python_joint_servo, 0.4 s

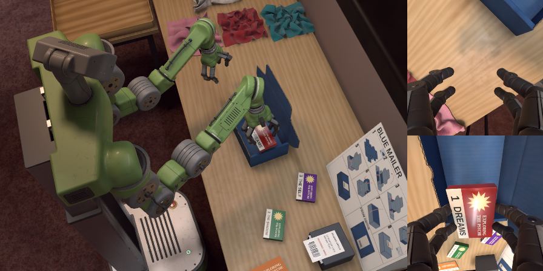R joints -28 11 65 30 38 -135 75, 553 -2 887, 10 -18 -98, 100 2 9, 63, tips 18 -42 146, 18 37 146, -18 37 146, -18 -41 146. L joints 19 -18 79 58 59 -143 79, 496 327 902, 15 0 -99, -75 -65 -12, 69, tips 19 43 146, 18 -43 146, -18 -43 147, -18 43 147. Torso joints 662. Base. Camera 192 -796 2398, 9 50 -86, 94 -33 -9
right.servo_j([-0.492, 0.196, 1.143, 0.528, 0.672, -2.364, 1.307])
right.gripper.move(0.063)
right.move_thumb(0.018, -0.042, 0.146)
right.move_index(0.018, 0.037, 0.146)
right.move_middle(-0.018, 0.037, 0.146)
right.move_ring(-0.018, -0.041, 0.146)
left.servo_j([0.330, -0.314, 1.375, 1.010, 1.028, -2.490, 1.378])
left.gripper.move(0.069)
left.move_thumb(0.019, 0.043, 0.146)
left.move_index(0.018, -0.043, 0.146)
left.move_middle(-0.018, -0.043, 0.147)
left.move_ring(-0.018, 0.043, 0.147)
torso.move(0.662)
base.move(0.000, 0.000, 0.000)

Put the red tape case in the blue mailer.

right.servo_j([-0.581, 0.473, 0.835, 0.386, 0.581, -2.173, 1.304])
right.gripper.move(0.048)
right.move_thumb(0.018, -0.025, 0.143)
right.move_index(0.018, 0.006, 0.138)
right.move_middle(-0.018, 0.007, 0.138)
right.move_ring(-0.018, -0.006, 0.137)
left.servo_j([0.331, -0.314, 1.378, 1.008, 1.031, -2.492, 1.380])
left.gripper.move(0.070)
